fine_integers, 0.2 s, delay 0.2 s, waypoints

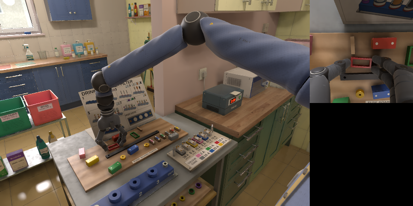R 875 45 20, 0 -1 -100, -1 -100 2, 54, tips 0 -39 176, 15 37 178, -15 37 178. Base. Camera 107 310 596, 75 -52 -41, -59 -81 -4
87493,4515,2043,31265,-222,-47,5426,0,-3944,17647,1517,3736,17810,-1517,3726,17789,0,0,0

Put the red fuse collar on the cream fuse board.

87502,4344,3574,31341,-339,-53,3829,0,-3277,17554,1517,3213,17711,-1517,3328,17689,0,-6,-6
